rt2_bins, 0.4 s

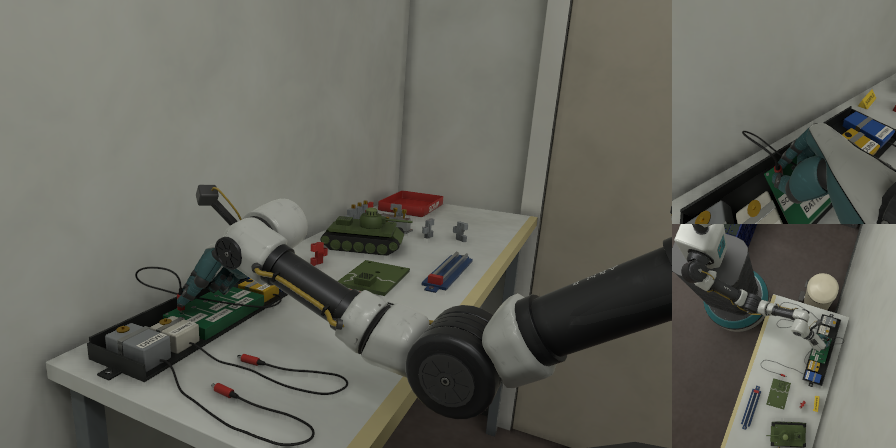R 771 -254 55, 49 43 -76, 64 -77 -2, 0, tips 16 36 124, 16 57 125, 7 45 63, -10 43 56, -22 42 51. Base. Camera 190 318 406, 46 -85 -27, -88 -48 3

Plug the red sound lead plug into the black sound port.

0 128 128 126 128 128 128 254 128 128 128 128 128 128 128 128 128 128 128 128 128 128 128 128 128 128
